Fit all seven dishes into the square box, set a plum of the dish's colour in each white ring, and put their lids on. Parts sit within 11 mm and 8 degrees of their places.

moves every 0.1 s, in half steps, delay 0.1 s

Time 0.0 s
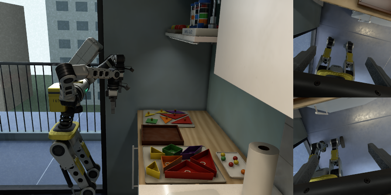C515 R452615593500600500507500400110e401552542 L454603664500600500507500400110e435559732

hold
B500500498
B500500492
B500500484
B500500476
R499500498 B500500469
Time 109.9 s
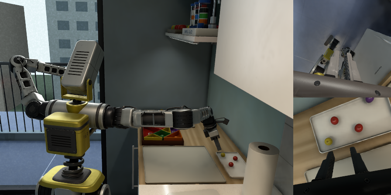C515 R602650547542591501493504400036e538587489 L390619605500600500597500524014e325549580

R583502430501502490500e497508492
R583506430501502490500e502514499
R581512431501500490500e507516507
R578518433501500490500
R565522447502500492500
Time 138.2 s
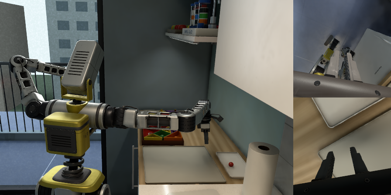C515 R589651564514599497476501403036e544596504 L390619605500600500597500524014e325549580

R569506413501502504500
R568514414501504504500
R565520418500504507500
R555522432
R540524449499502503500
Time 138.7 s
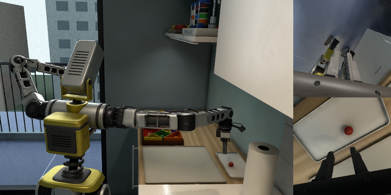C515 R608654541508600498473500404036e544595502 L390619605500600500597500524014e325549580

R523514473
R506504491500500500500
R500500500
hold
hold
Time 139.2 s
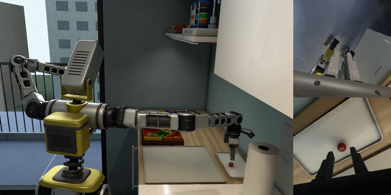C515 R613657533506600498472500404036e544597505 L390619605500600500597500524014e325549580

R498516501
R498532501
R499540503
R501538502
R500532500499500498500
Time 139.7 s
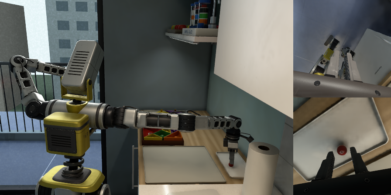C515 R613664534506600498472500404036e545597505 L390619605500600500597500524014e325549580

R500522500
R500510500500500500500
R500504500
hold
R500500500500500500497
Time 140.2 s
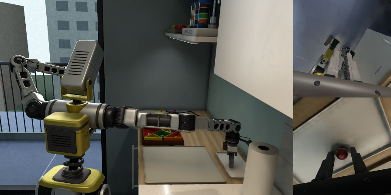C515 R613668534507600498472500404036e545598507 L390619605500600500597500524014e325549580

R500500500500500500496
R500500500500500500497
hold
R500500500500500500497
hold
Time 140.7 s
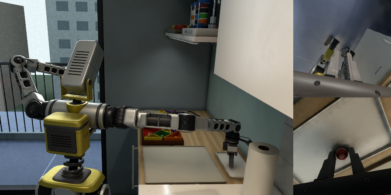C515 R613668534507600498472500404027e545598507 L390619605500600500597500524014e325549580

R500500500500500500497
hold
R500500500500500500497
hold
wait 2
R500484500
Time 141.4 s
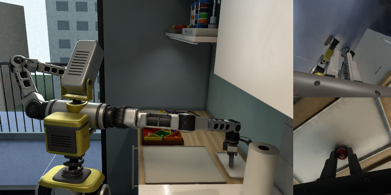C515 R613668534507600498472500404023e545598507 L390619605500600500597500524014e325549580

R500466500
R500450500
R495442503
R476438521e496492476
R451440542
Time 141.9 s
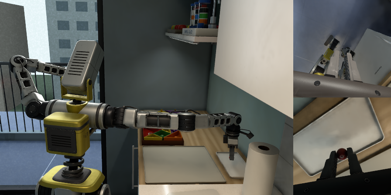C515 R612656535507600498472500404023e544596504 L390619605500600500597500524014e325549580

R432460560
R420484568
R416498573501502502500
R416500573
R415502574
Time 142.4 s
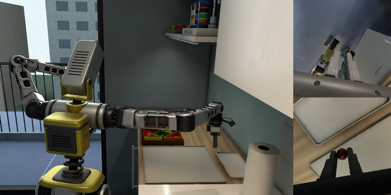C515 R592649552507600498471500404023e542593498 L390619605500600500597500524014e325549580

R413502575
R415502574
R416500573500502500500
R416500573
R415500574
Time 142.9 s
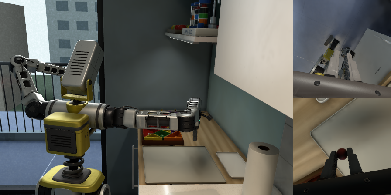C515 R569649572507600498471500404023e544595503 L390619605500600500597500524014e325549580

R415500574
R416500573
R416502573
R416500573e501524581
R416500573498502501500e495520583
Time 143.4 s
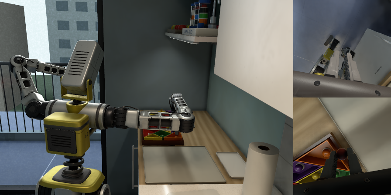C515 R545649592507600498470500404023e546603519 L390619605500600500597500524014e325549580

R416500573
R416504573501500502500
R416506573
R416510573
R417514570500502500500
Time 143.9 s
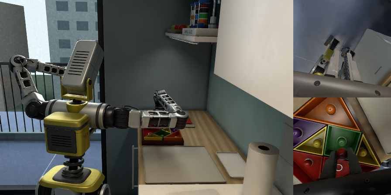C515 R522650612506600498470500405023e542609543 L390619605499600500597500524014e325548580

R431518558
R448518544
R473510525
R491504508
hold
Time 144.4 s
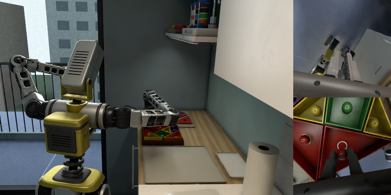C515 R508653624506600497469499405023e533613560 L390619605500600500597500524014e325548580

hold
R502512499
R501526497502500499500
R501540497
R500546500
R500538500
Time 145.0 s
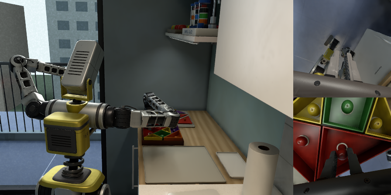C515 R508659623507600498469500405023e534615559 L390619605500600500597500524014e325549580

R500526500
R500514500
R500506500500500500508
hold
hold
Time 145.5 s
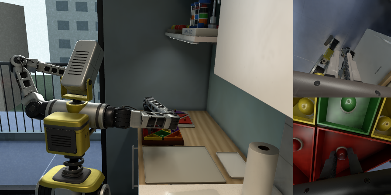C515 R508665624507600498469501405031e534617559 L390619605500600500597500524014e325549580

hold
R500500500
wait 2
R500484500
R500466500
R500450500
R500436500
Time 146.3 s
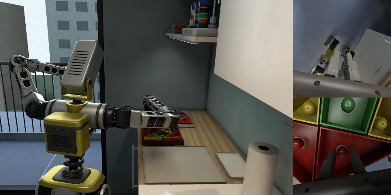C515 R508660623507600498469500405031e534616559 L390619605500600500597500524014e325549580

R498418501e504448509
R498404501499500503500e506424508
R500398500e505420504
R500398500499500503500e498422501
R496398498499500503500e494420499
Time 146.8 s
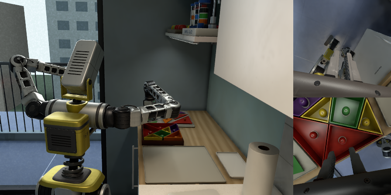C515 R508636623506600498469500405031e535601561 L390619605500600500597500524014e325548580

R488402493501500502500e492426496
R465420473501500502500e494430487
R443444451499500503500e499440477
R430470438499500503500e503464476
R423490436502500503500e505484482
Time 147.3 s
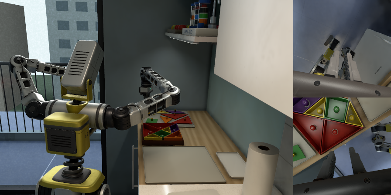C515 R499615616503600499469500405031e533581558 L390619605500600500597500524014e325549580

R420500433
R421504432499500503500
R421510432498500504500
R422514437501500504500
R433518446
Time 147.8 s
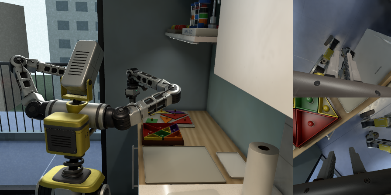C515 R478615597501600499469500405031e534578556 L390619605500600500597500524014e325549580

R451516458499500503500
R473510477
hold
hold
hold
B500500504
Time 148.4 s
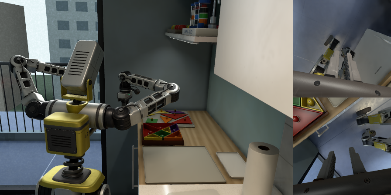C515 R469618590500600500469500405031e532577558 L390619605500600500597500524014e325549580

B500500516
B500500533
R498500501 B500500549
R497500502 L497500499 B500500560
B500500565
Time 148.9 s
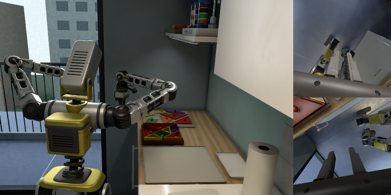C515 R462618595500600500478500403031e528577568 L383619602500600500594500533014e319549572

B500500564
B500500559
B500500549
B500500534
R502500499 B500500516
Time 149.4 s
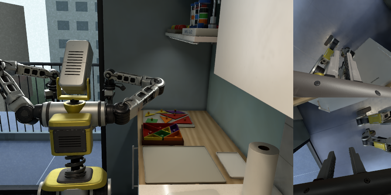C515 R443618604500600500500500400031e513577593 L364619593500600500584500554014e310549548

L503500501
hold
L501500502
R500500500
hold
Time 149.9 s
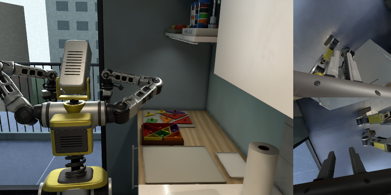C515 R441618604500600500503500400031e512577596 L363619592500600500583500556014e309549546

hold
B501500500
B507500500
B516500499
B527500498
B537500498
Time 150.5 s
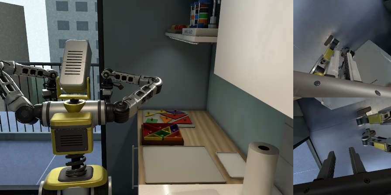C515 R441618608500600500503500400031e511577599 L362619596500600500583500556014e309549549

B546500498
B553500497
B558500497
B562500496
B566499496
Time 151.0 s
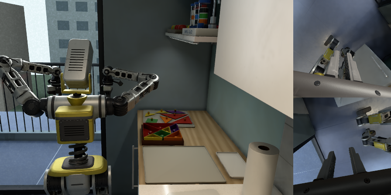C515 R437618636500600500502500400031e508577623 L358619624500600500584500555014e305549575

B567499496
B567500497
B565500497
B561500497
B555500496
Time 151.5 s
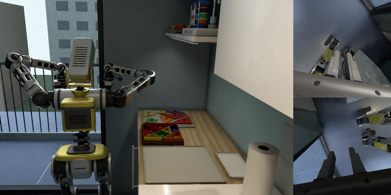C515 R433618672500600500500500400031e504577658 L354619661500600500584500554014e300549613

B549500497
B542500498
B533500498
B523500498
B513500499
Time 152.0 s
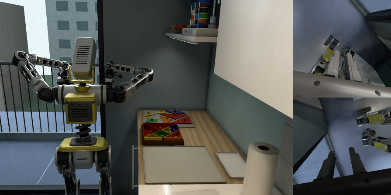C515 R431618695500600499499499400031e501577682 L352619685500600500585501553014e297549640

hold
B500500497
B499500492
B500500486
B501500481
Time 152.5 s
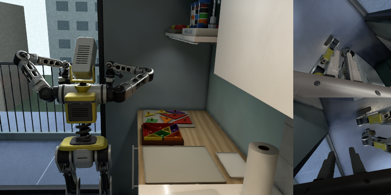C515 R432618696500600500498500400031e502577684 L353619687500600500586500551014e297549644

B501500476
B500500471
B500500467
R502500499 B500500462
L501500502 B500500457
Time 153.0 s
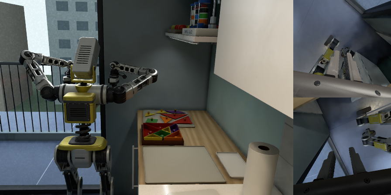C515 R441618692500600500487500401031e508577674 L361619692500600500591500542014e301549654

B500500453
B500500449
B500500445
B500500442
B500500438
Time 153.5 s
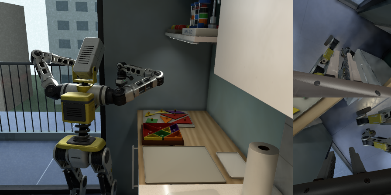C515 R456618683500600500468500405031e518577653 L378619699500600500597500524014e310549672

B500500434
L502500499 B500500431
B500500428
B500500426
B500500424
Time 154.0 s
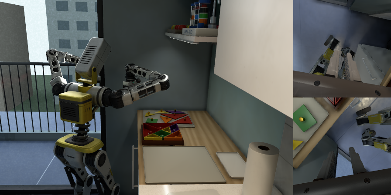C515 R472618666500600500445500417031e525577622 L401619702499600500600501498014e329549693

B500500421
B500500419
R502500499 B500500418
B500500417
B500500415
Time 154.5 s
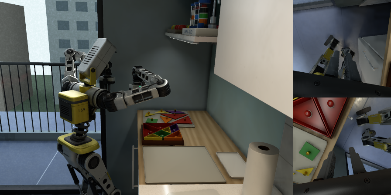C515 R486618642500600500422500437031e522577584 L428619697499600500595501467014e356549711

B500500415
B500500415
B500500414
B500500414
B500500415
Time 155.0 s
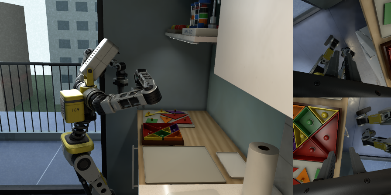C515 R491618613500600500406500466031e506577547 L454619684500600500579501439014e391549720

B500500417
B500500418
B500500419
B500500420
B500500422
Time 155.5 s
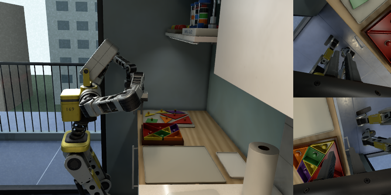C515 R487618585500600500400500497031e481577517 L474619664500600500556501417014e425549718

B500500425
B500500427
B500500430
B500500433
B500500437
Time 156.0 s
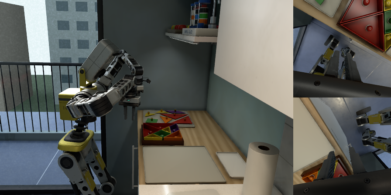C515 R476618562500600500403500525031e450577498 L486619641500600501530501405014e454549707

B500500440
B500500444
B500500447
B500500452
R501500502 B500500456
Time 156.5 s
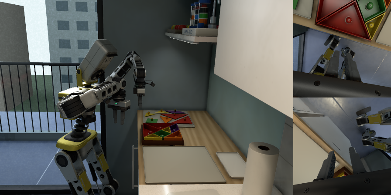C515 R463618547500600500411500546031e424577490 L490619622500600501509501400014e474549692

L501500502 B500500460
B500500465
B500500470
B500500475
B500500479
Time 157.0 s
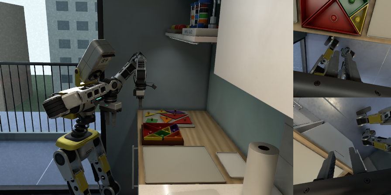C515 R454618539500600500418500557031e406577488 L491619610500600501495501400014e485549681

B500500484
R501500502 L499500503 B500500489
hold
hold
hold
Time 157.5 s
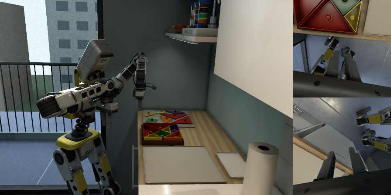C515 R451618537500600500421500561031e399577488 L491619607500600500491500400014e489549677

hold
L503508527500496500500e506520527
L508518555500490500500e503534558
L511526582500484500500e493548584
L514530597500482500515
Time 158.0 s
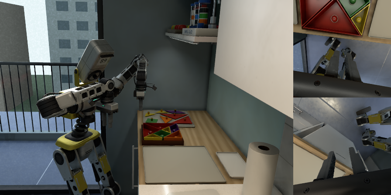C515 R451618538500600500421500561031e400577488 L492621615500600500496500400014e489553683

L514534604500482500500
L514534604500482500500
L512530593502482499500
L511528584502484499500
L510524573502488499500
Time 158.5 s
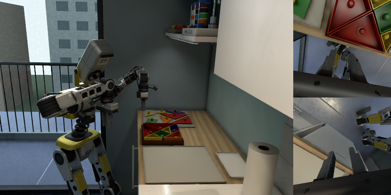C515 R451618538500600500421500561031e400577488 L495630641500600499513499401029e483578710

L507520558503490501500
L506514544503492501500
L505512540502492499500e477566508
L506512542502492499500e465534516
L505514547503492501500e455518523
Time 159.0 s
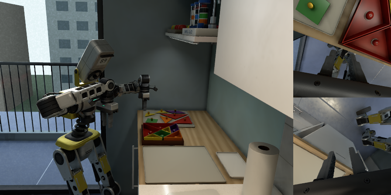C515 R451618537500600500421500561031e400577488 L497635655500600499522499402029e478610717

L508516552500490500500e447516521
L508520559500490500500e436516523
L508520562502488499500e437516521
L509524575502486499500e429520516
L512530593501484502500e419526516
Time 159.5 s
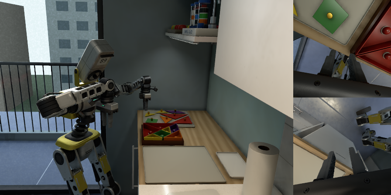C515 R451618538500600500421500561031e400577488 L499640671500600500531499405029e463615723

L512534605501482502500e419530508
L512534605502480499500e429526502
L514534604502480499500
L514536604502482499500
L516536603500482500500
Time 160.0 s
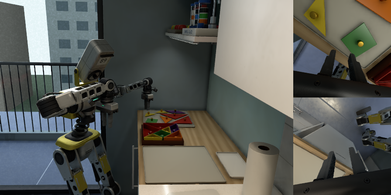C515 R451618538500600500421500561031e400577488 L502649699500600500548500412029e443622725

L514536601500480500500
L513532588502484499500
L512528569502488499500e498510497
L508518540502492499500
L504506514
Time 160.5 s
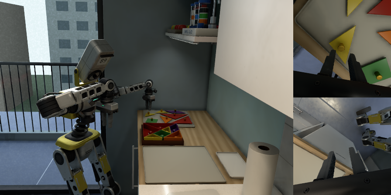C515 R451618538500600500421500561031e400577488 L505657722500600500560500420029e437625724

L501500502500500500500
hold
L501502497
L502516496
L505536497
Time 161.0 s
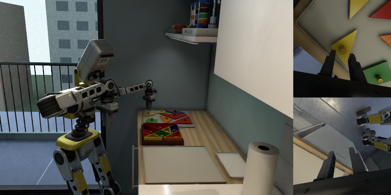C515 R451618538500600500421500561031e400577488 L505658723500600500560500420029e437625724

L503540498
L502532499
L500518500
L500506500
hold
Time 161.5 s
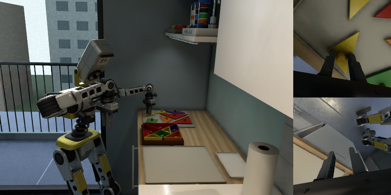C515 R451618538500600500421500561031e400577488 L506666723500600500560500420029e435627724

L500500500500498500471
hold
L500500500500500500500
hold
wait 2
L500484500
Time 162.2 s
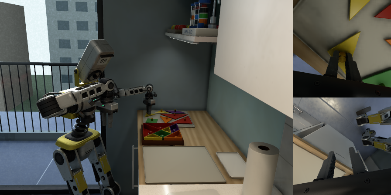C515 R451618538500600500421500561031e400577488 L506666723500600500561500421016e435627723

L500466500
L500448500
L501432497500498500500
L503422483500490500500
L510420464500480500500e529464512
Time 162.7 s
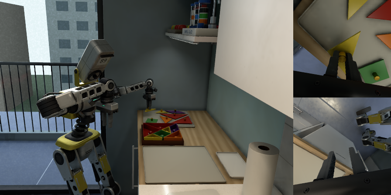C515 R451618538500600500421500561031e400577488 L506653722500600500562500422016e438624724

L519440439500474500500e537458512
L526466413500474500500e547468505
L528486402500474500500
L529496399498474501500e559490494
L530500401497474499500e567488489
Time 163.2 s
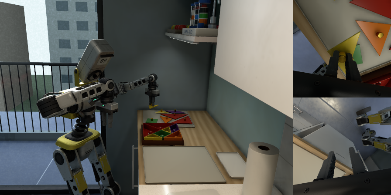C515 R451618538500600500421500561031e400577488 L512642701500600501579501438016e449616726

L532500400499474498500e567476489
L529500399499474498500e569470485
L529500399497474499500e574466477
L530500398497472499500e577456471
L530500398499472498500
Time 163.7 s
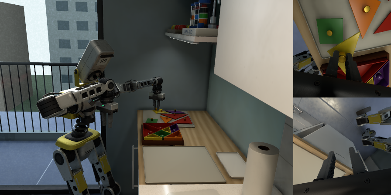C515 R451618538500600500421500561031e400577489 L520642674500600500591500459016e468610722

L530502398499474498500
L530502401498474501500
L530502401498474501500e569422437
L530504398497474499500e564418426
L532508400498472497500e557424419
